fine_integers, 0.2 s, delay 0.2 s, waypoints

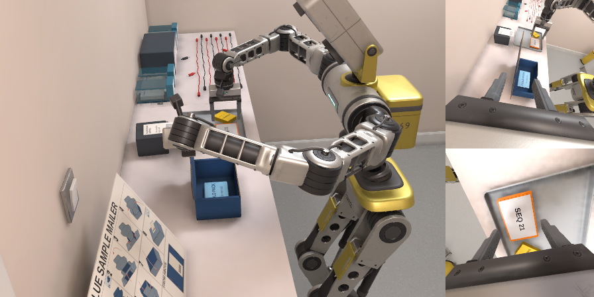R 403 -341 964, 0 1 -100, 100 -1 0, 83. L 525 195 1184, 0 -82 -57, -100 0 0, 52. Base. Camera 485 1296 1823, -3 -85 -52, -100 6 -4
40325,-34094,96372,-22231,-22095,-33,8285,52459,19510,118397,16374,-16420,8534,5243,0,0,0

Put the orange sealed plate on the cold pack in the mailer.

40245,-34298,94472,-22310,-22130,19,8285,52488,19533,118369,16372,-16421,8531,5243,12,12,-4
